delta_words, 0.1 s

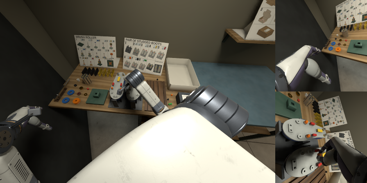R -39 510 423, 25 94 22, -62 -1 78, 1, tips 16 35 124, 16 58 125, 7 44 65, -10 42 58, -22 41 52. L -436 419 146, -5 98 20, 69 18 -70, 96, tips 15 12 123, 21 -106 124, 4 -106 125, -13 -107 122, -28 -104 102. Base. Head -40 54. Camera 672, 0 81 58, 100 0 0

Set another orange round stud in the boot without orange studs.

R left 21 down 13 near 9 tipaway 0 close 1t501509497i501491497m500501499r500501499l500500499 L right 0 tipaway 0 B500500500
